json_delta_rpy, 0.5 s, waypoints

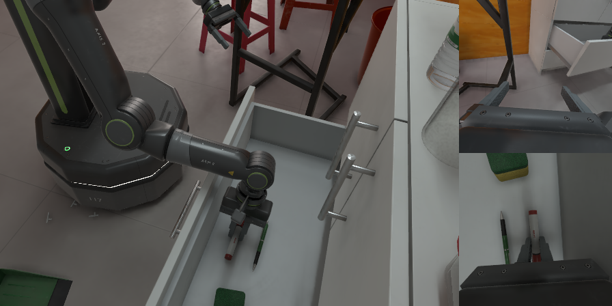R 491 -429 24, -14 -24 -96, -98 20 9, 15. L 402 250 141, 72 -51 -46, -56 -83 4, 110. Camera 489 -826 800, -5 64 -76, 99 13 5

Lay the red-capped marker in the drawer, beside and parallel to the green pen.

{"right": {"position": {"x": -1.1, "y": 0.1, "z": -7.4}, "rotation": {"roll": -0.2, "pitch": -0.1, "yaw": 0.3}, "grip": 0.00}, "left": {"position": {"x": 0.1, "y": 0.2, "z": -0.2}, "rotation": {"roll": 0.0, "pitch": -0.1, "yaw": 0.0}}}
